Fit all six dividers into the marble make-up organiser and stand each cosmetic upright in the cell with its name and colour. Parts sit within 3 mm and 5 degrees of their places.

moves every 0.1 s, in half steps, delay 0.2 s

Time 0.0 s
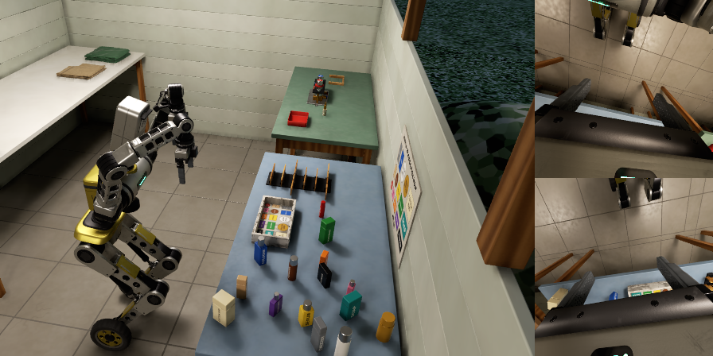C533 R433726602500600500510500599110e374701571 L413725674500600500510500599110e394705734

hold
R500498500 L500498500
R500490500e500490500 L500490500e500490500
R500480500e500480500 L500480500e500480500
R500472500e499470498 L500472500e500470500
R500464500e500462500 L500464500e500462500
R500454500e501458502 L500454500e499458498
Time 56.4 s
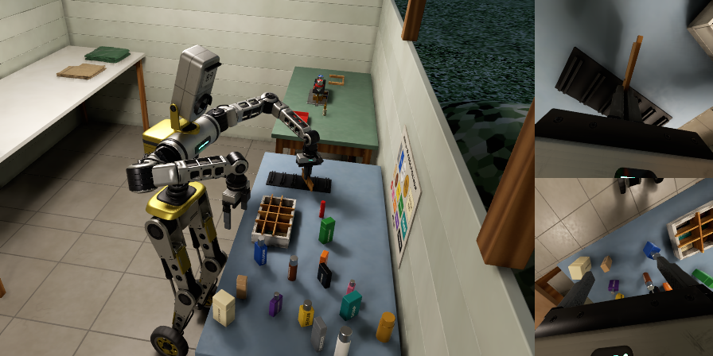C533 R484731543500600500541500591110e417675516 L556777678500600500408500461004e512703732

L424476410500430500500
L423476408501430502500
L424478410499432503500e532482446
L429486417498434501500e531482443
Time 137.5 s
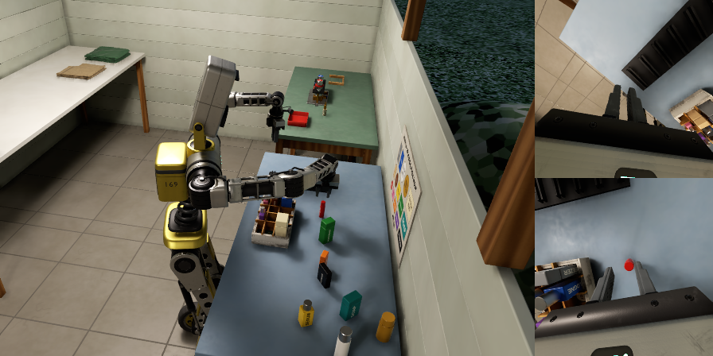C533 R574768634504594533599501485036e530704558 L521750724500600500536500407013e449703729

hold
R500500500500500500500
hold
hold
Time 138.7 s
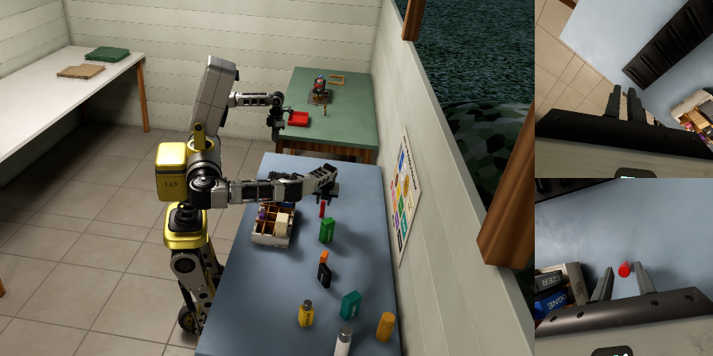C533 R575779635505594534599500484036e530710560 L521750724500600500536500407013e449703729

hold
R500498500500500500472
hold
hold
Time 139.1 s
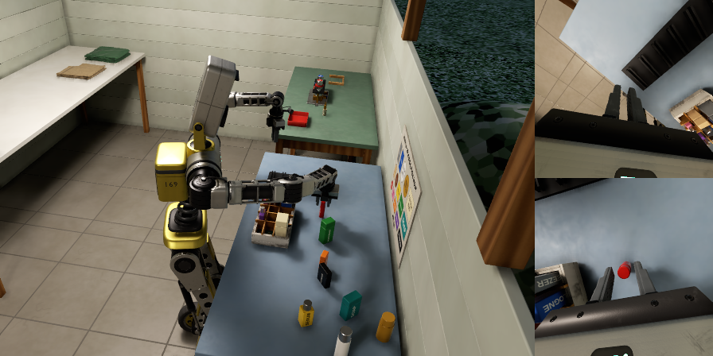C533 R574779635505594534599500484019e530711560 L521750724500600500536500407013e449703729

hold
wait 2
R500486500e499480498
R496466499500498500500e502470495
R470438506500480500500
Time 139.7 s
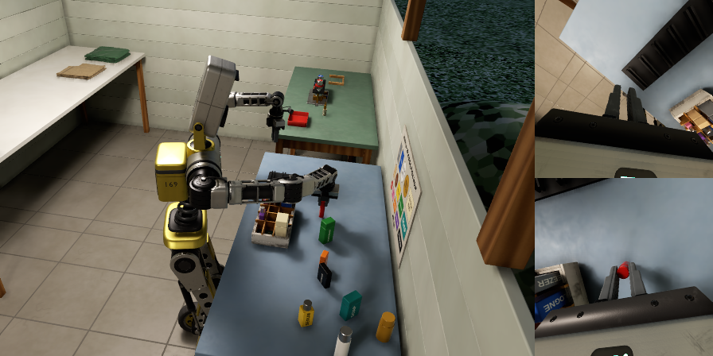C533 R574779635505594534599500484018e530709560 L521750724500600500536500407013e449703729

R443418513500460500500
R424406518500444500500
R414404520498438501500
R411404518498436501500
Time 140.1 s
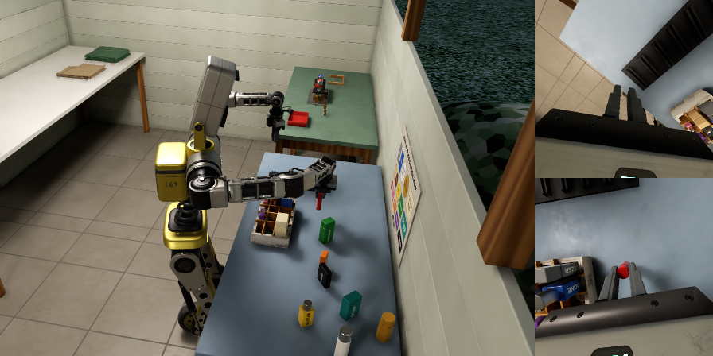C533 R566764636499594534600500505018e530700556 L521750724500600500536500407013e449703729

R411410518501434502500
R409434517501434502500
R407460518501432502500
R407484518500432500500
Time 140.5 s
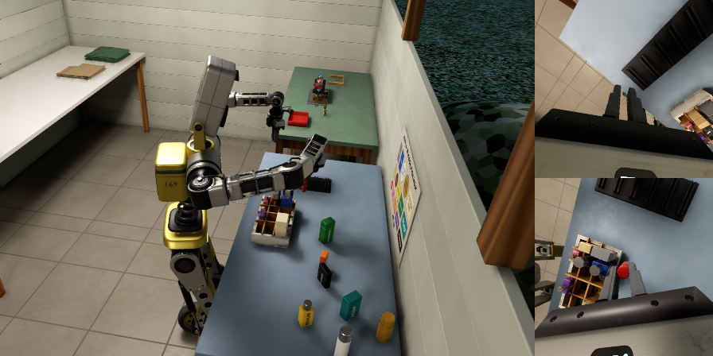C533 R547744640483594530586500551018e529692558 L521750724500600500536500407013e449703729

R409502517500432500500
R410518516499434503500
R417524516499438503500
R434522512500450500500
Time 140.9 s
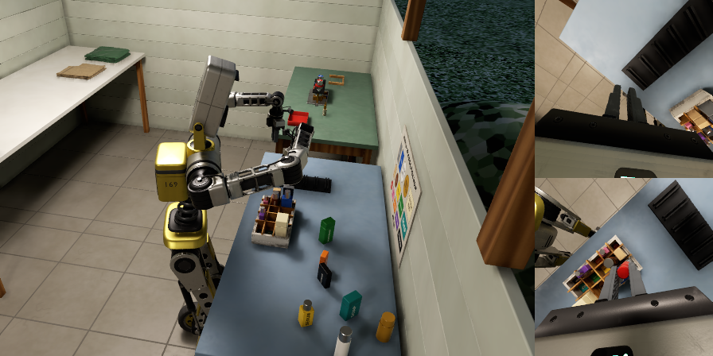C533 R527742644470594517549500587018e527693565 L521750724500600500536500407013e449703729

R456516507502466499500
R475510502500482500500
R490506501500492500500
hold
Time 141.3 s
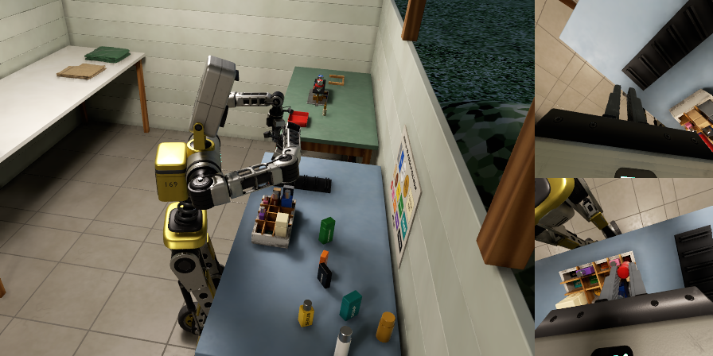C533 R514746646466594506518500598018e526695571 L521750724500600500536500407013e449703729

hold
hold
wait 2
R500510500
R498526501e501506502
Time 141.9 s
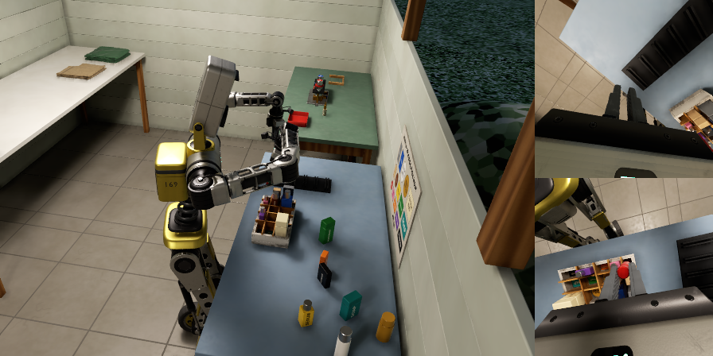C533 R513747646466594506516500599018e526696571 L521750724500600500536500407013e449703729

R497552499
R499572498
R502578499
R501572502
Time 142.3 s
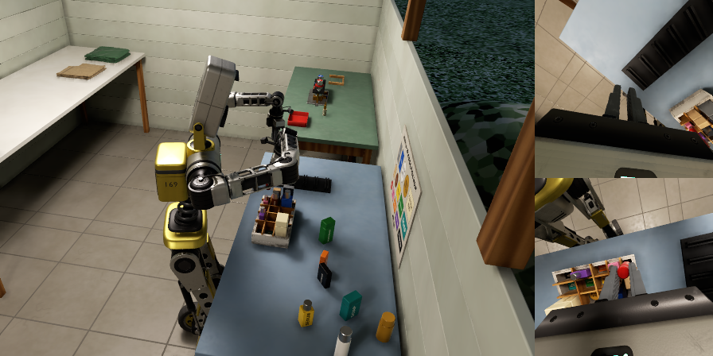C533 R513757646466594506516500599018e526700571 L521750724500600500536500407013e449703729

R500564500
R500556500
R500542500
R500526500
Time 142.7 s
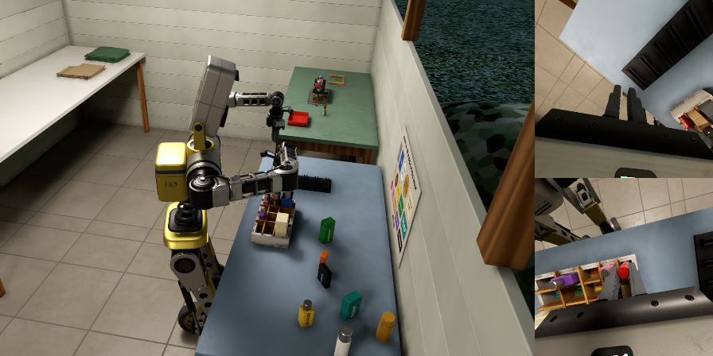C533 R513772646466594506516500599018e526708572 L521750724500600500536500407013e449703729

R500512500
hold
hold
R500500500
hold
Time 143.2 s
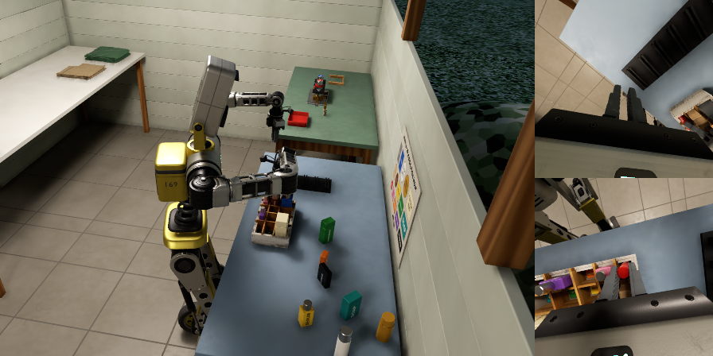C533 R513775646466594506516500599018e526710572 L521750724500600500536500407013e449703729

hold
hold
R500500500500500500510
R500502500500500500508
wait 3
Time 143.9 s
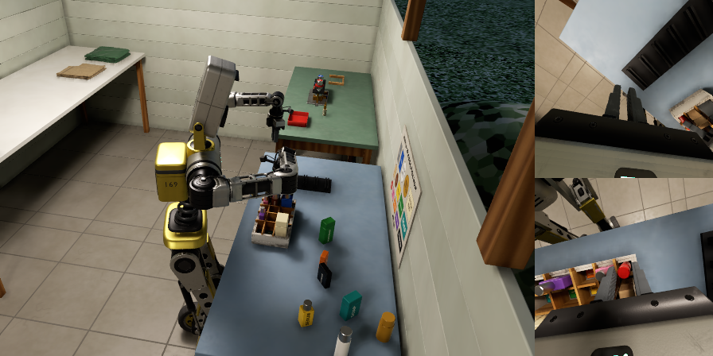C533 R513775646466594506516500599026e526710573 L521750724500600500536500407013e449703729

R500498500
R499492498
R499480498
R502462495498502501500
R508436487499508503500
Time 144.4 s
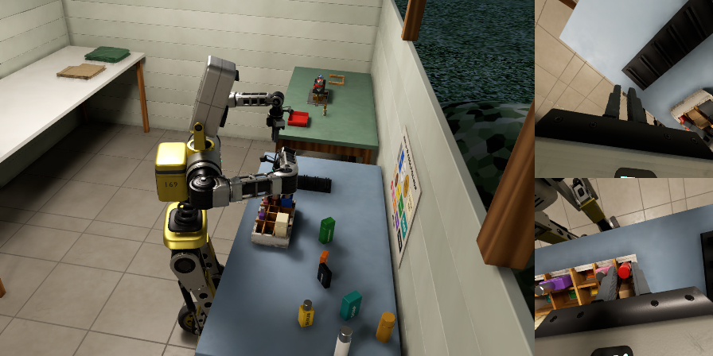C533 R513774646466594506516500599026e526709572 L521750724500600500536500407013e449703729

R519422468501518502531
R536430439501534502500
R547446416501546504500
R556464404502554506500
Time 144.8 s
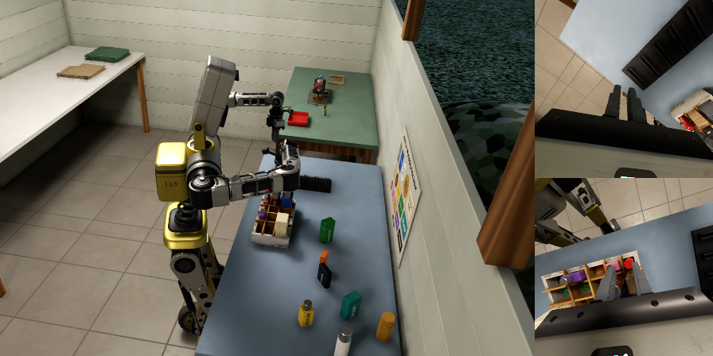C533 R516760641466594509526500596056e529701561 L521750724500600500536500407013e449703729

R558480399502556506500
R559494397501556504500e487486373
R559502397503558503500
R560506399503558503500
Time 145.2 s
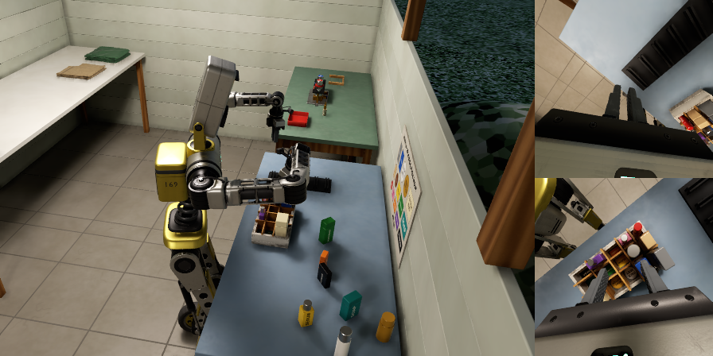C533 R528753620470592524563500578057e530697533 L521750724500600500536500407013e449703729

R561508396503556503500
R563508395503556503500
R563508395503556503500
R563508395504558501500
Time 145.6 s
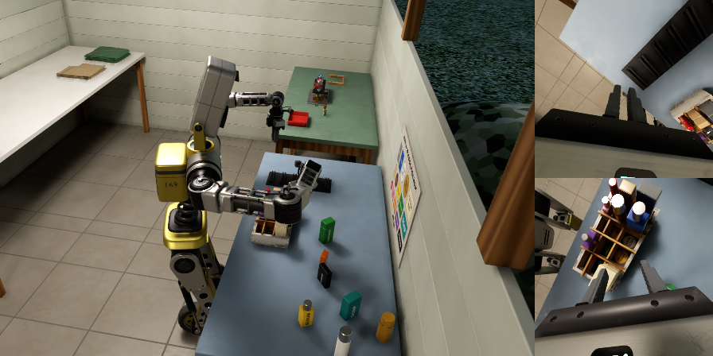C533 R542754597482591538590500544057e521699508 L521750724500600500536500407013e449703729

R563508395504558501500e443504427
R564508393504556501500e445502439
R564508393504556499500e449502450
R564508393504558499500
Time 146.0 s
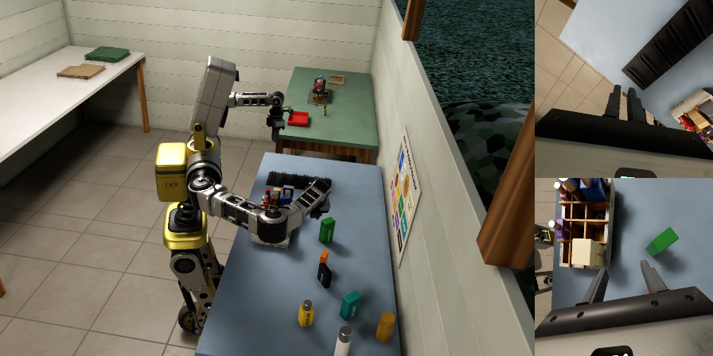C533 R556756574499589545600501501057e509700492 L521750724500600500536500407013e449703729

R564506393504558499500
R564508391504558499500
R563508389501556497500
R565508388501556497500
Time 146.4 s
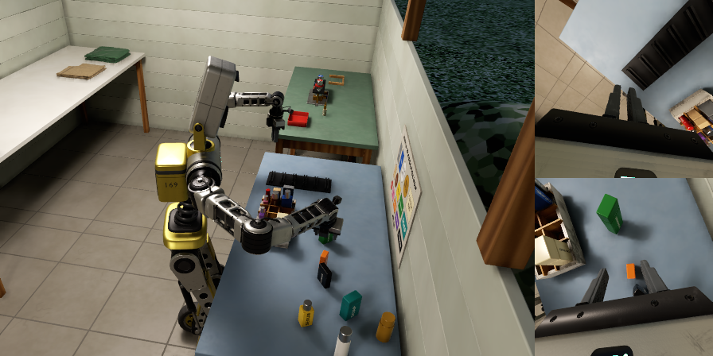C533 R570758550520587544591501458057e499702484 L521750724500600500536500407013e449703729

R565508388503558497500
R563508389502558495500
R563506389502558495500e500496500
R562506387501558496500
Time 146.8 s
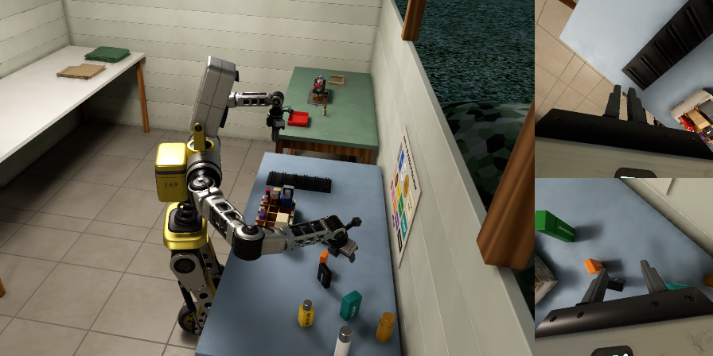C533 R584760526539586533565501424057e496704481 L521750724500600500536500407013e449703729

R562506385501556496500
R560510386501556496500
R560508388500556494500
R555510396498554494500
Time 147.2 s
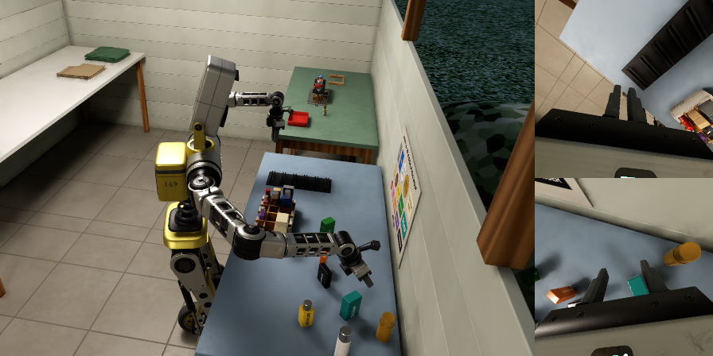C533 R597761500552584515526501404057e499704483 L521750724500600500536500407013e449703729

R546510412499546496500
R532508440499530496500
R520506466499518498500
R510504486
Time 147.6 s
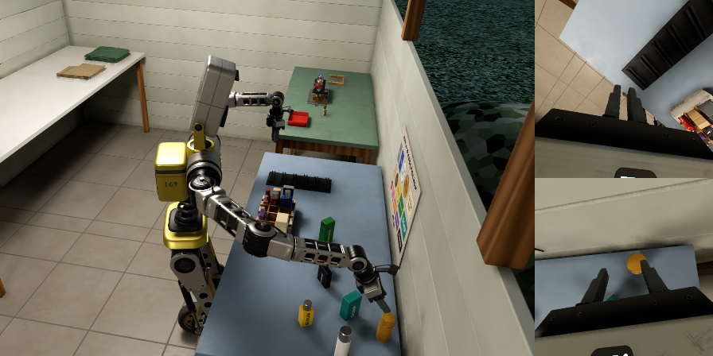C533 R608763479556583494489500401057e507706490 L521750724500600500536500407013e449703729

R505502496498502501500
hold
R500500500499500498500
hold
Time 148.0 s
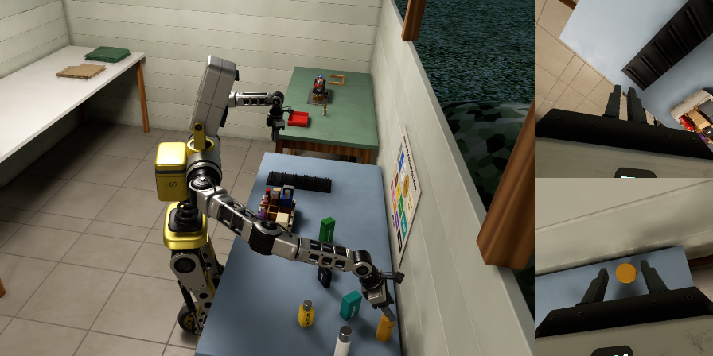C533 R610764476556582491484500401057e509707491 L521750724500600500536500407013e449703729

hold
R501510502
R501522504
R501538504500502500500
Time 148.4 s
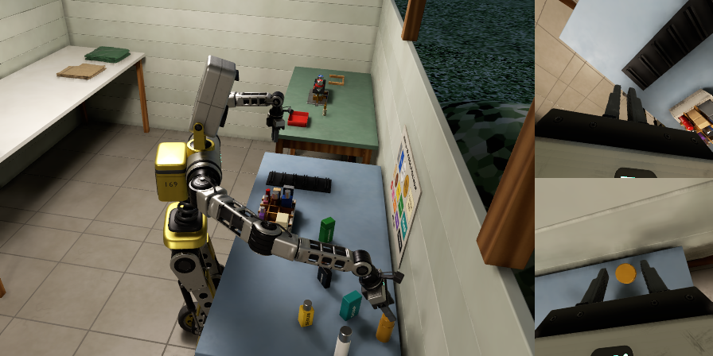C533 R610764476557582491484500401057e509707491 L521750724500600500536500407013e449703729

R501548502
R501542502
R500528500
hold
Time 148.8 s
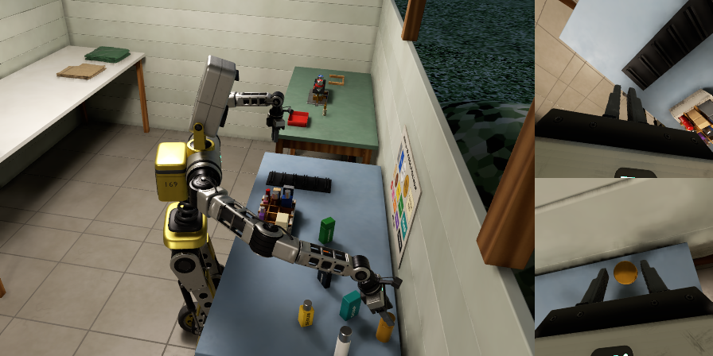C533 R610773476556582490483500401057e510711493 L521750724500600500536500407013e449703729

R500502500
hold
R501500502501500502470
hold
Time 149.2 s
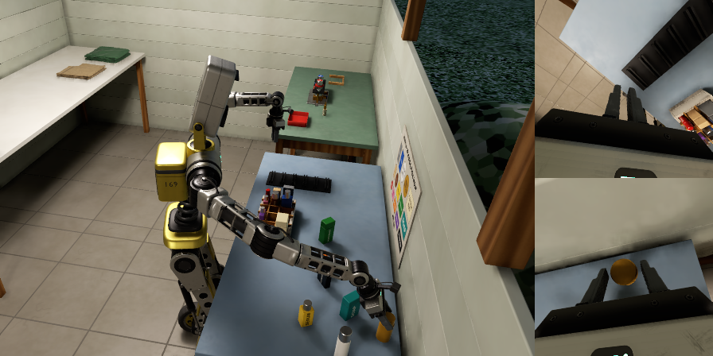C533 R610775476557582490483500401057e510712493 L521750724500600500536500407013e449703729

R500500500500500500500
hold
hold
hold
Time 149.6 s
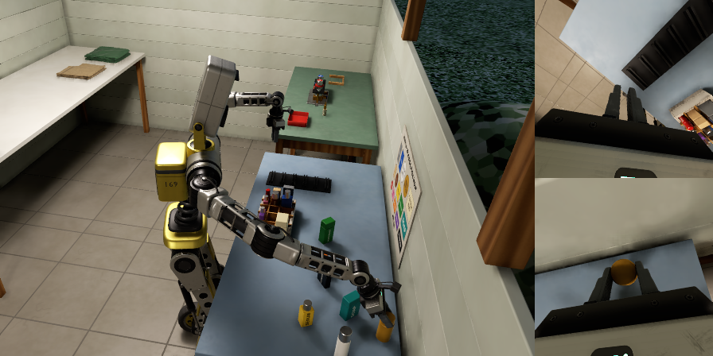C533 R610775476556582490483500401040e510712493 L521750724500600500536500407013e449703729

R500486500
R497468503500498500500
R488440521500492500500e479460476
R477420542500486500500
R467410562500480500500
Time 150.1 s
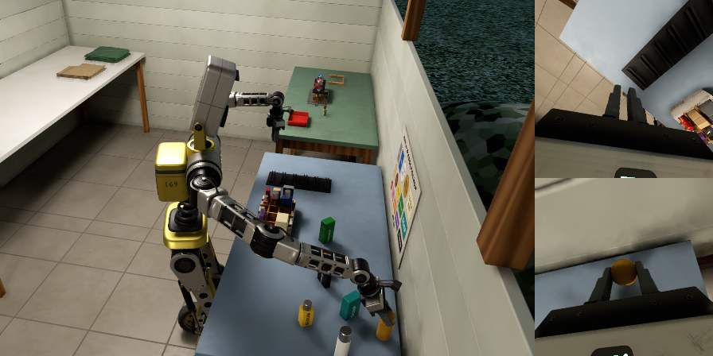C533 R610771477556582491484500401040e508708491 L521750724500600500536500407013e449702729

R458414574500476500500
R453422584502472499500
R449434592502468499500
R444458600500464500500
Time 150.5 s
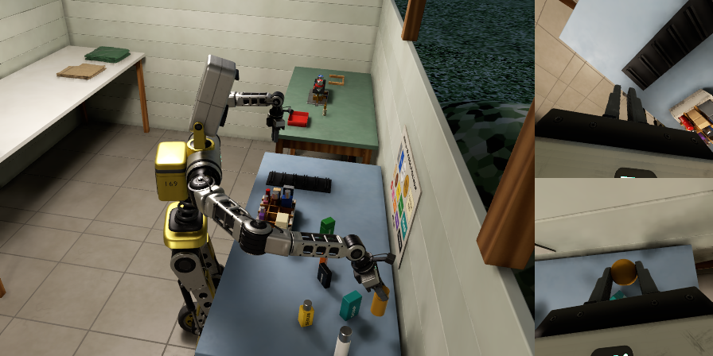C533 R602752491557582500500500400040e498700483 L521750724500600500536500407013e449702729

R440478608500462500500
R437488611501462502500
R435492612501462502500e485498493
R435492612500462500500e490492497
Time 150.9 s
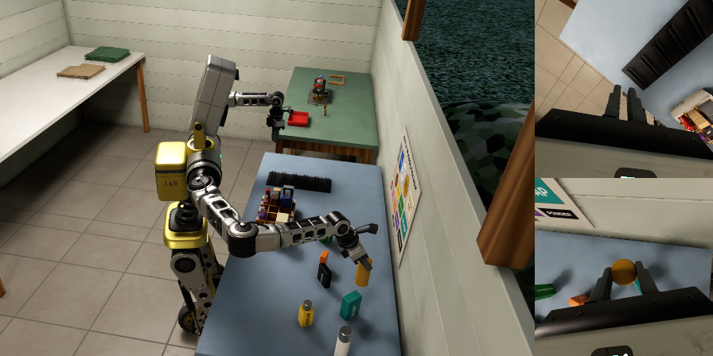C533 R589744513556582515526500404040e491699479 L521750724500600500536500407013e449702729

R435492612502462499500
R435492612503462501500
R435492612501462502500
R435492610500462500500
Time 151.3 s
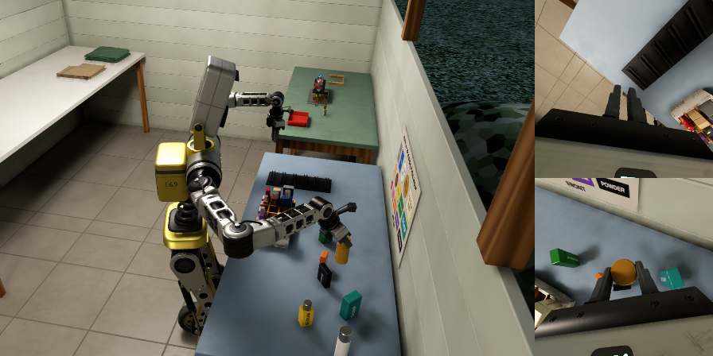C533 R575742537549582530552500415040e490698479 L521750724500600500536500407013e449703729

R435490610500462500500
R435490610501462502500e533478522
R434492608501462502500
R436492607502464499500
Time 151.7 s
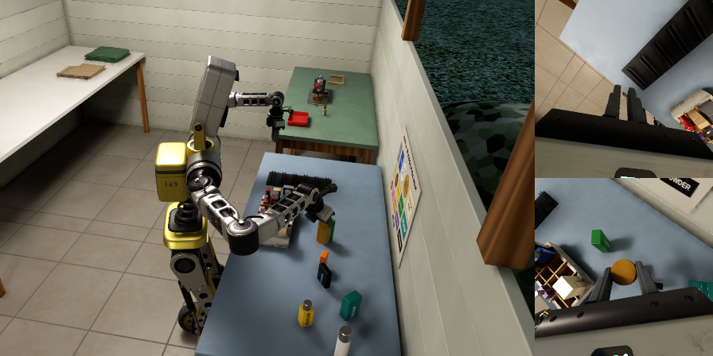C533 R561740561538582542574500433040e496695482 L521750724500600500536500407013e449703729

R434490608502464499500
R433492606500462500500e551474548
R434494603500464500500
R439500598500466500500
